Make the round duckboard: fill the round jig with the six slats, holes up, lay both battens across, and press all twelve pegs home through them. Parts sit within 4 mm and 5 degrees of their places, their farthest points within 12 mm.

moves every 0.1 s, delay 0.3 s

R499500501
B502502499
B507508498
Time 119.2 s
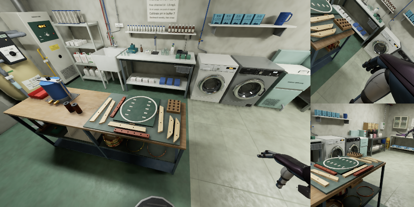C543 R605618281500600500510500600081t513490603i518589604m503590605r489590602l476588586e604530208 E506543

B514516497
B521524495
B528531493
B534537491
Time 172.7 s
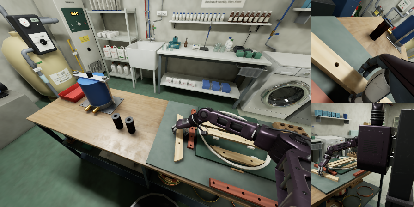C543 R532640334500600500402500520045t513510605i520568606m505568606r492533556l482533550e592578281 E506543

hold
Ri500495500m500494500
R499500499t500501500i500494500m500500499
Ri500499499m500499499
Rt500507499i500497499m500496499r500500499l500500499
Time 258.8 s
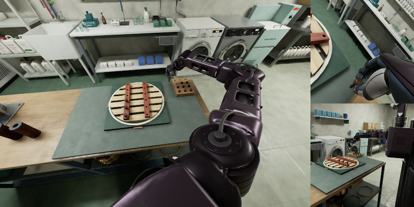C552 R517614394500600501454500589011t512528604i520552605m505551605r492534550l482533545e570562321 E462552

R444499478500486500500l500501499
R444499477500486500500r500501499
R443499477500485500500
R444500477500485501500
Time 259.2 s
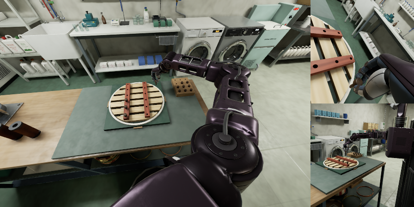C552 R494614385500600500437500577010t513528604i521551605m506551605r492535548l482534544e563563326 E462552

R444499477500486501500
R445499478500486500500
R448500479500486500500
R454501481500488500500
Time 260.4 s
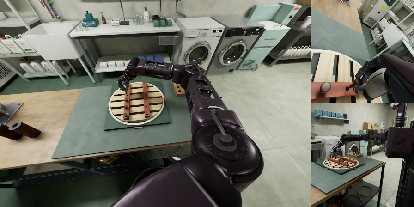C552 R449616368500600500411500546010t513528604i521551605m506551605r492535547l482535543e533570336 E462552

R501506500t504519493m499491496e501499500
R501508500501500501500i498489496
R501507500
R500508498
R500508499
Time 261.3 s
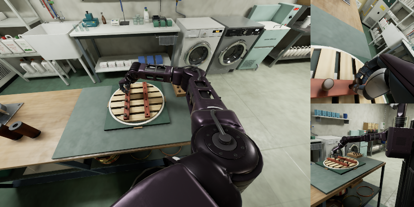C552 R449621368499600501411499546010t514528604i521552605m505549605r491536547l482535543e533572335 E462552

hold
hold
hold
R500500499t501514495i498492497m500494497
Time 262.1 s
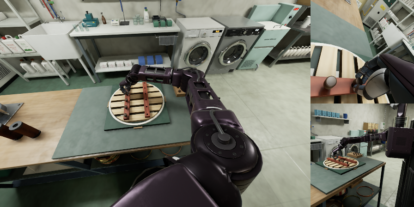C552 R449624368499600501411499546010t513528604i521552605m505550605r491536547l482535543e533573335 E462552

R500488499t500493500i499506500m500508500r500499503l501498502
R504486500500501500500t500495500i499504500m500506500l500499502
R511488502500503500500i499501500r500498506l500499504
R526492508500506500500r500500503l500499502
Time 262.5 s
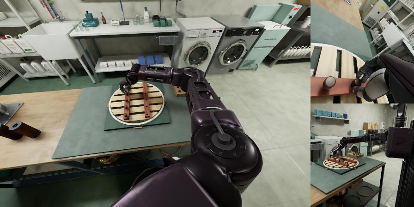C552 R449622368499600501411499546018t513524604i521556605m505554605r491536547l482535543e533573335 E462552

R540497514500509500500r500500503l501498503
R550500517500511500500l501499503
R554500518500513499500t499500500r500500502
R555499518500513499500
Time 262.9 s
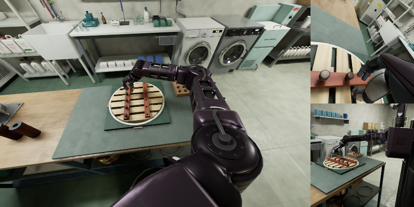C552 R457618371499600501414499551026t513520604i520558605m505559605r491535552l482533547e538571335 E462552

R554499518500513500500l500500501
R555499518500513500500r500499501e532487487
R555500519500513500500
R555499519500513499500
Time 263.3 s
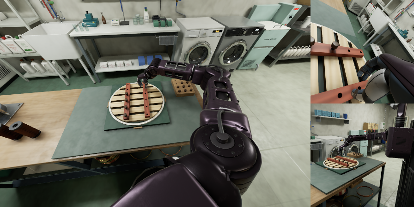C552 R478619379499600501424499565026t512520604i520558605m505559605r491535554l482533549e553569331 E462552

R554500519500513499500
R554500519500513500500
R554500519500512500500
R555499519500512499500
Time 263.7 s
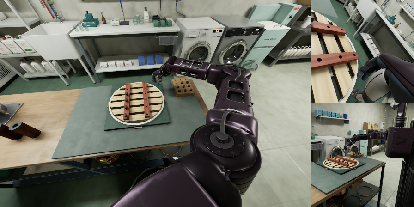C552 R501619387500600501438499578026t512520604i520558605m505559605r491534555l482533550e564564325 E462552

R555499519500513499500
R554501518500513500500
R552505517500512500500
R543514515500510500500
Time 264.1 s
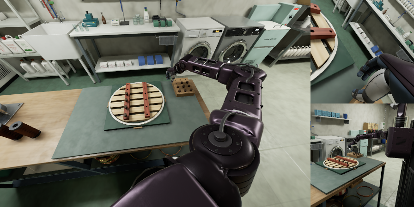C552 R524619395500600500453500588026t512520604i520558605m505559605r491534555l482533550e571562321 E462552

R530524511500508499500
R515527505
R505523501
R500513499
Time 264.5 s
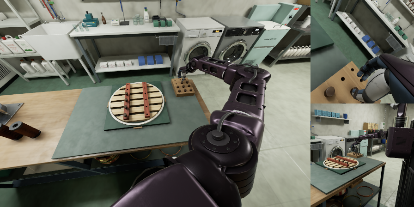C552 R543623402499600500467500594026t512520604i520558605m505559605r491534555l482533550e573561319 E462552

hold
R499500499
hold
hold
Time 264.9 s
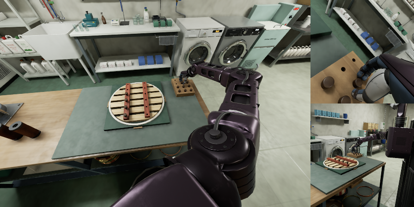C552 R546631403500600500469500595026t512520604i520558605m505559605r491534555l482533550e571565320 E462552

hold
Rt500504500i500495500m500496500
R499500499
Rt500504500i500495500m500496500
Rt500504500i500495500m500496500
Ri500495500m500496500
Rt500504500i500494500m500496500
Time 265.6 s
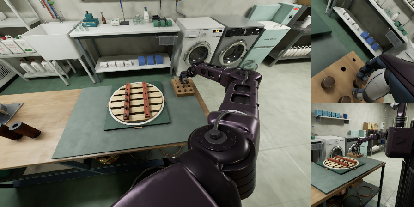C552 R546631403500600500469500595020t512523604i520554605m505556605r491534555l482533550e571565321 E462552

Rt500499500i500500499m500496500
R499498499m500496500
R500490499t501504499i499496499m500500499
R500480498t501511498i499493499m500499499r500500499l500500499
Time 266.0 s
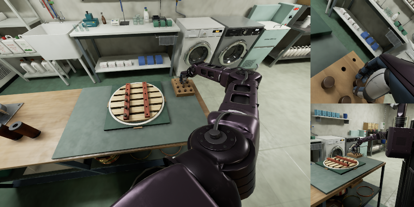C552 R546631403500600500469500595013t512525605i520551606m505551605r491534555l482533550e571565321 E462552

R499469498t501511497i499493499r500500497l501500498
R496464498t501511497i499492498m500497499
R486468496500497500500t502511497m500496498l501501498
R473476493500494500500i498491497r500500498l501500498
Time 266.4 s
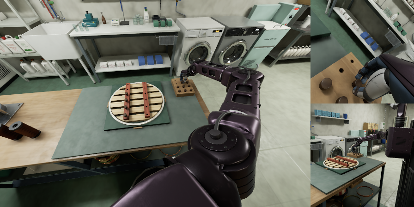C552 R546627403500600500469500595012t512525604i520550606m505550605r491534555l482533550e572564320 E462552

R458486491500491500500r500500498
R448495489500488500500r500500498l500500498
R442499487500487500500e487503510
R442500487500487500500t503511497r500500498l500500498
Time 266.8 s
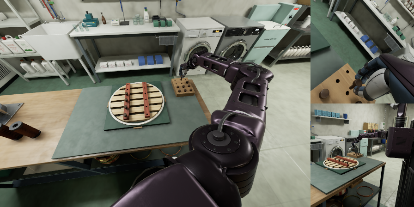C552 R540615402500600500466500594011t511526604i521550606m506550604r491534552l483533547e574560319 E462552

R442499487500487500500
R442500486500487500500t503512497i498491497r500501498l500501499
R442499486500487501500l500501499
R443499487500487501500
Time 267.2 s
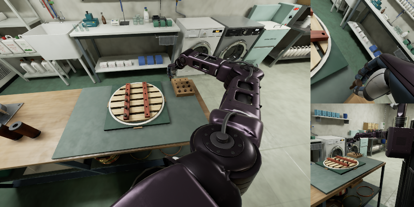C552 R519614397501600500450500587011t511526604i520550606m506550604r492534550l482533545e569562323 E462552

R443499487500487500500r500501499l500501499
R443500487500487500500
R443499487500487500500e465504513
R444499487500487500500e463502512
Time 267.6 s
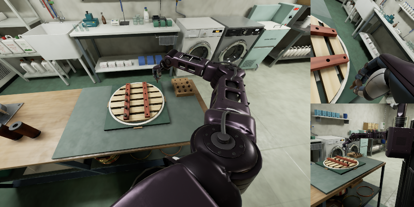C552 R495614392500600500435500576011t512526605i520550606m506550604r492535548l482534544e559565328 E462552

R443499486500487500500
R444500486500487501500
R448500487500488501500
R455501489500490500500
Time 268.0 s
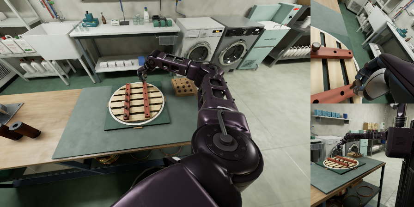C552 R472614387500600500422500562011t512526605i520550606m506550604r492535547l482535543e544567334 E462552

R470503493501493500500t503512496i498490496m499497499r500501499
R485505496
R496504497
hold
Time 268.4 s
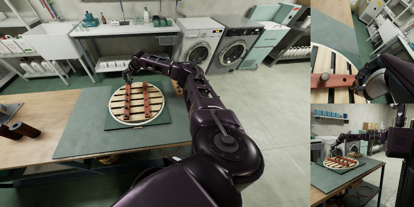C552 R451614382500600500413500548011t512526605i520550606m506550604r492535547l482535543e528569336 E462552

R500499499500500500500
hold
Rt504513496i498489496
R500501498
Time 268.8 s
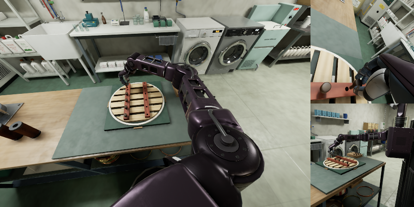C552 R447616381500600500411500546011t512526604i520549606m505549604r492536547l482535543e525570336 E462552

R500505498501500502500t504514496
R500507499i497488496
R500507499
R500505499500500501500i496488495
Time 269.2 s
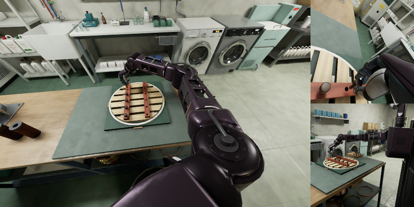C552 R447616381500600500411500546010t512526604i521549606m505549604r492536547l482535543e525570336 E462552

hold
hold
hold
R500503498t503519493i498485494m501496499
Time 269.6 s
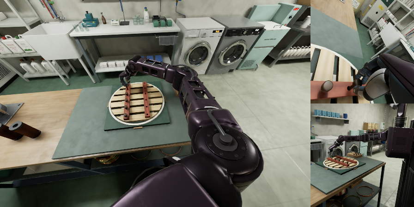C552 R447619381498600501411498546010t512527604i521549606m505549604r492536547l482535543e525572336 E462552

R500507498t503520493m500495499
R500509499i498484493
R499508499m500495498
R499507499
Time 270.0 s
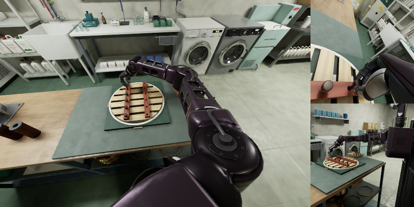C552 R447620381497600501411497546010t512526604i519550606m505549604r492536547l482535543e525573336 E462552

R500506498
R500504499
R500502499
Rt506520493
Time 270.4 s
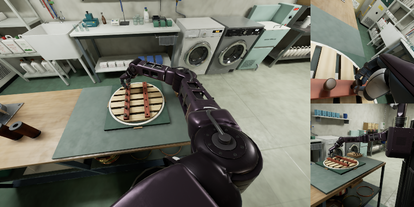C552 R447623381497600501411497546009t511527604i521548605m505549605r492536547l482535543e525574335 E462552

hold
hold
Rt503510497i497492497m500497499
R500500499t499500500i500499500m500500501
